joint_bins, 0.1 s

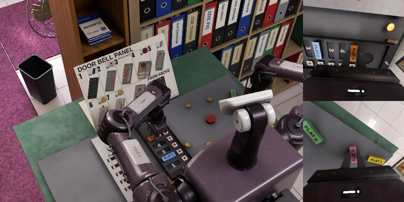R joints 100 80 -123 98 -67 -2 -17, 397 -461 35, 0 0 -100, -83 -56 0, 19. L joints 92 -1 -114 68 -68 10 69, 513 -29 48, 0 0 -100, 100 -3 0, 19. Torso joints 812. Base. Camera -305 503 1441, 54 -34 -77, -54 -84 0

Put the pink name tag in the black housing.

132 130 132 132 121 128 130 0 128 128 128 128 128 128 128 78 128 128 128 128
